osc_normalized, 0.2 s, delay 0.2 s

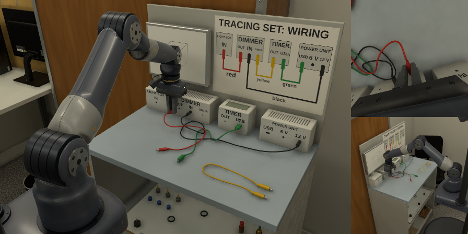R 652 96 55, 0 0 -100, 0 100 0, 11. Base. Camera -305 -578 663, 72 50 -48, 55 -83 -3

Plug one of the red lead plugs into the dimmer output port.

[0.058, -0.001, 0.004, 0.000, 0.000, 0.000, 1.00, 0.000, 0.000, 0.000]
